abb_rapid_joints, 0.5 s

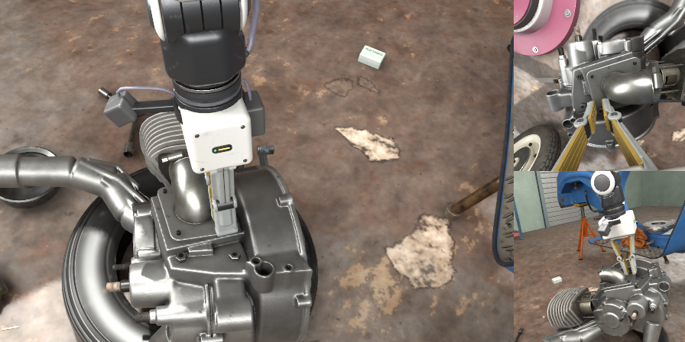R joints 35 102 69 -45 16 87, 360 -307 339, -14 -13 -98, 97 20 -17, 13. Camera 24 -275 871, 60 -11 -79, -4 -99 10
MoveAbsJ [35.4,101.9,69.3,-45.1,15.7,86.9], vmax, fine, tool0;
g_MoveTo 13.2;

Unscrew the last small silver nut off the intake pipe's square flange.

MoveAbsJ [37.2,102.0,67.6,-31.8,17.1,41.9], vmax, fine, tool0;
g_MoveTo 28.2;
